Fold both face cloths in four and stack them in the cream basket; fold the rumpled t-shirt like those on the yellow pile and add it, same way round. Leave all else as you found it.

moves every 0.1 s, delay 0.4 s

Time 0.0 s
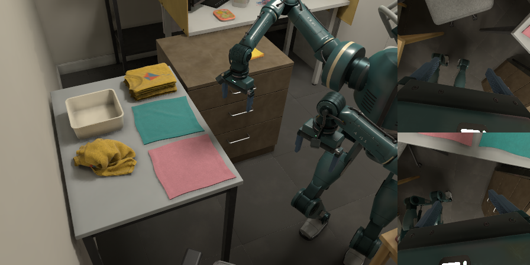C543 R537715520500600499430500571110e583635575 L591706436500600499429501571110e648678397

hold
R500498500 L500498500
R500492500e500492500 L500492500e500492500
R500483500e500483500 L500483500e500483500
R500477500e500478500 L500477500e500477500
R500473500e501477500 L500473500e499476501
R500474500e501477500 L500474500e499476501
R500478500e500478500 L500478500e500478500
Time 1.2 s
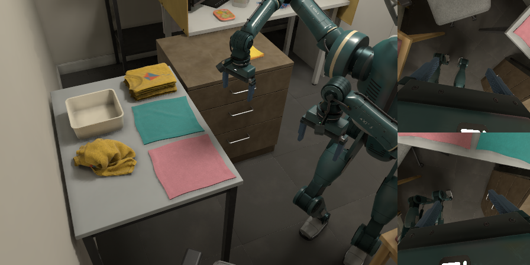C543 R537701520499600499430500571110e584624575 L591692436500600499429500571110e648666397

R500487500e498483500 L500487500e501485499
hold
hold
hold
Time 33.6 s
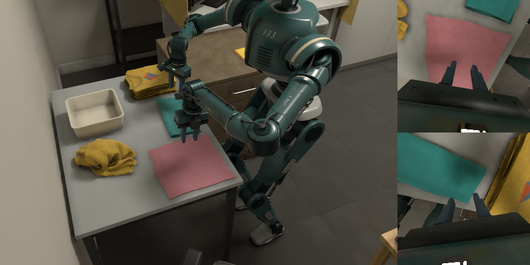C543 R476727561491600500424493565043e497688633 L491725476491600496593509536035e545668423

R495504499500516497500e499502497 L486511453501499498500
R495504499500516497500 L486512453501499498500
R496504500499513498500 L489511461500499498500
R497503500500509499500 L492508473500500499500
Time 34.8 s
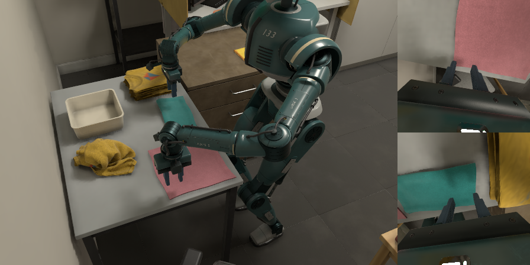C543 R472730560500600501463499593043e496690630 L480734438500600500593501537035e551668418

R500517503499503500500
R500518502499503500500
R499518502500503500500
R499514502500503500500
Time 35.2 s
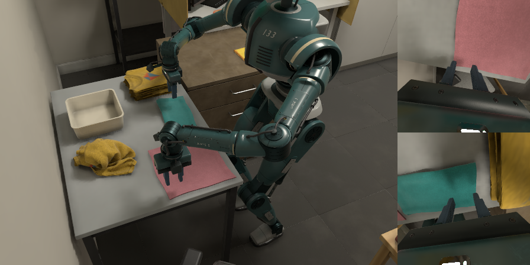C543 R472733560500600501464499593043e496690630 L480734438500600500593501537035e551668418

R500510502
R500505501
hold
hold
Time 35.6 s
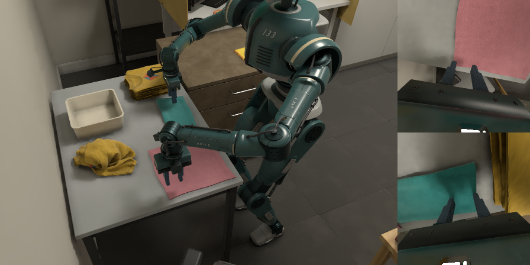C543 R471741561500600500468500595043e498692631 L480734438500600500593501537035e551668418

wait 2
R500501500
R500503500
R501504500
R501504500
R500504500
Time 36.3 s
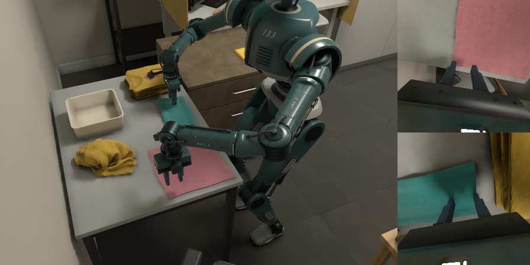C543 R471742561500600500469500595043e499693631 L480734438500600500593501537035e551668418

R500504500500500500495
R500503500
hold
R500503500
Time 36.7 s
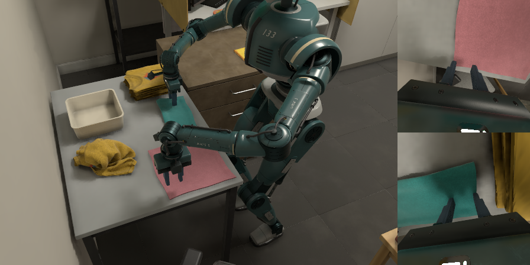C543 R471744562500600500469500595043e500693631 L480734438500600500593501537035e551668418

R500503500500500500493
hold
R500503501
hold
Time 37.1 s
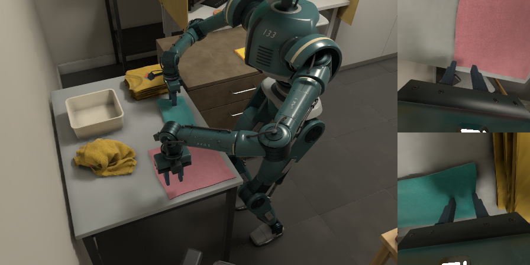C543 R471744561500600500469500595039e500693631 L480734438499600500593501537035e551668418

R500503501501500500493
hold
hold
R500504501
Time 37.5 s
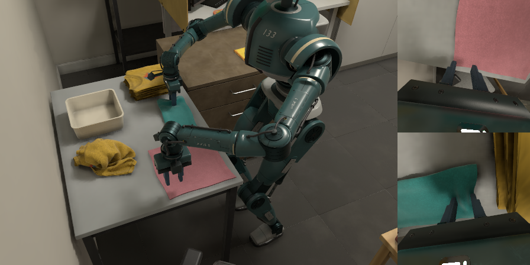C543 R471744561500600499469501595032e500693631 L480734438499600500593501537035e551668418

R500503501500500499494
hold
hold
hold
R500504501501500500493
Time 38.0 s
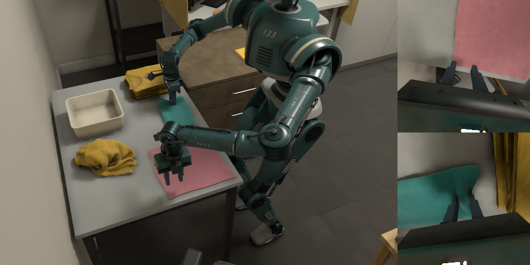C543 R471744561500600500469500595021e500693631 L480733438499600500593501537035e551668418

hold
R501503501
hold
R501504501500500500494
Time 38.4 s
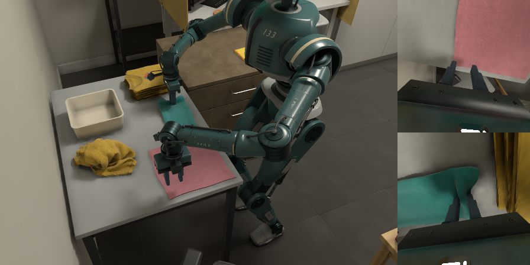C543 R471744561500600500469500595014e500693631 L480733438499600500593501537035e551668418

hold
R501503501500500500494
R501503501500500499494
R501504501501500499495
R501504501501500500495
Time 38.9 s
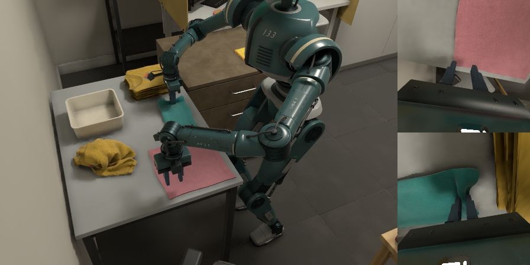C543 R471744561500600499469500595011e500693631 L480733438499600500593501537035e551668418

R501503501500500500495
hold
hold
hold
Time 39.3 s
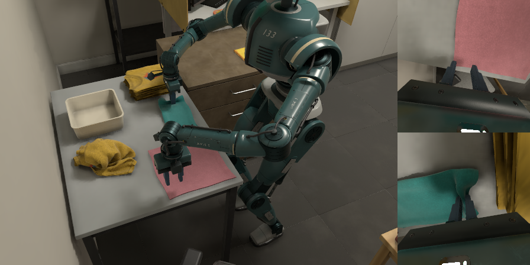C543 R471744561500600499469501595009e500693631 L480734438499600500593501537035e551668418

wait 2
R501497499501500500500
R501494498503500500500
R502490495504500501500
R502485493505501502500
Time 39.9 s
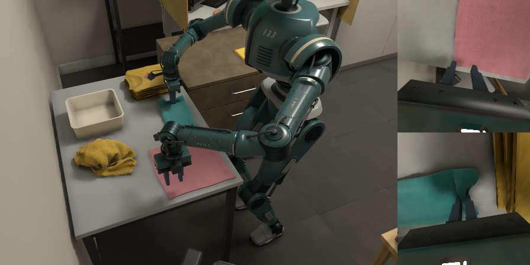C543 R471744561500600499469501595009e500693632 L480734438499600500593501537035e551668418

R502482493505501502500
R502483491506500502500e486496485
R503484490507500502500e482492483
R503483489507500502500e481490480
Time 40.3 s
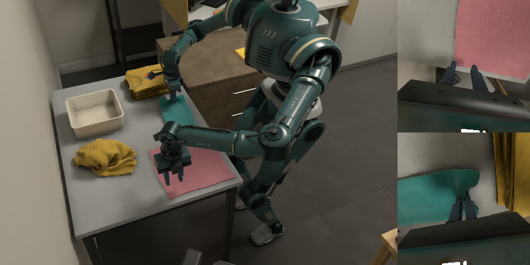C543 R472740560498600504470495595009e498694628 L480734438500600499593501537035e551668418

R504484488507500503500e482490478
R505485487508500503500e482489476
R505487485508500503500e482489474
R504489484508500503500e480483473
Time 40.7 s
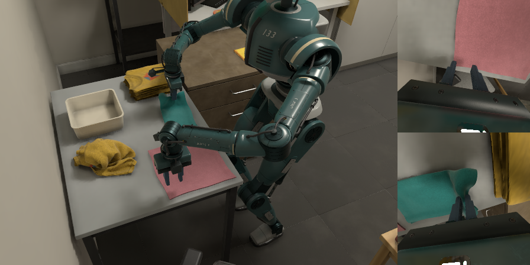C543 R473733555495599514470486594009e491691621 L480734438500600499593501537035e551668418

R505493484508500503500e480479473
R505497485508500503500e483479472
R506500484508500503500e486482469
R506502482508500504500e488483466
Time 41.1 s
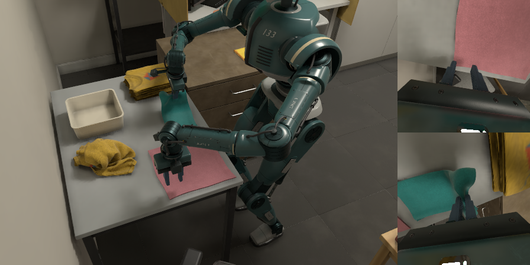C543 R475727549491596525471473592009e482686610 L480734438500600499593501537035e551668418

R506503481509500504500e491485463
R506504481509500504500e495488462
R505504482509500504500e497488463
R505505483508500503500e499488466
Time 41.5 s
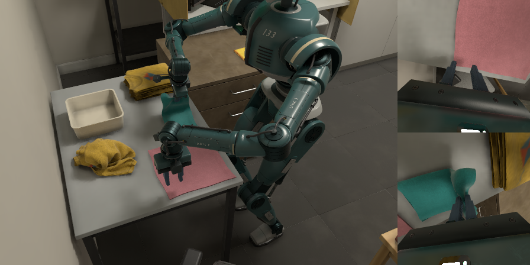C543 R478727542486592537473461588008e476677596 L480734438500600499593501537035e551668418

R505507484507500503500e501489468
R505509486506500502500e503492471
R505511487505499502500e504493473
R504513487504499502500e506495473
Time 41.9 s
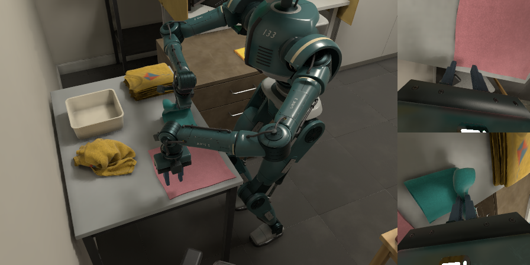C543 R480729534482585549475448582008e474672580 L480734438500600499593501537035e551668418

R504515487505500502500e507494474
R504516489505500502500e509496472
R503513492503500502500e507498480
R502510494502500501500e505498488
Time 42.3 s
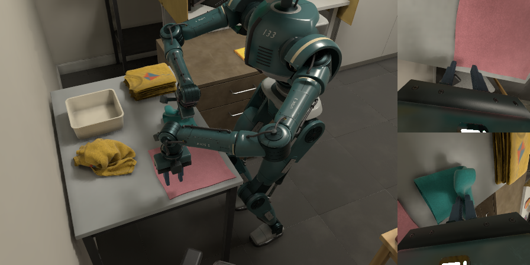C543 R482733528479580555476441577008e476669568 L480733438500600499593501537035e551668418

hold
hold
hold
R500498499501500501500
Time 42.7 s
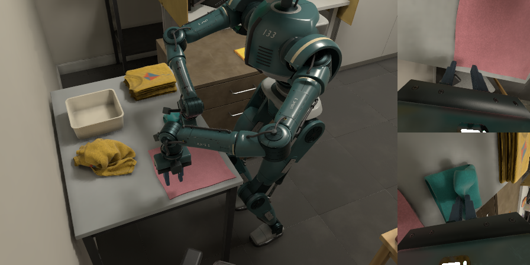C543 R483738524477577560478436574008e478668560 L480734438500600500593501537035e551668418

R500496498502499502505e502493492
R501495497e502490490
R501495496501500501514e502491492
R502496496e502492493
R502497496499500500500e501491495
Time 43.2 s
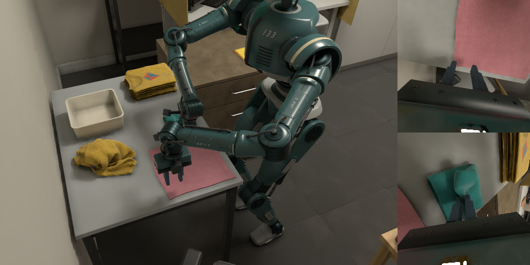C543 R483739524476576561478435573008e479667557 L480734438500600499593501537035e551668418

R501498497499500500496e501492495
R501499497499500499503e501492495
R501499496e501496497
R501499497499500500510
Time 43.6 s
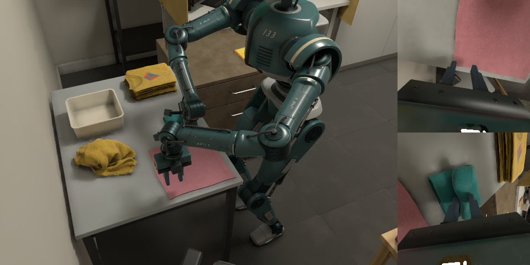C543 R484737522475575562479434572023e480663554 L480734438500600500593501537035e551668418

R500500498499500500500
R500500499
hold
hold
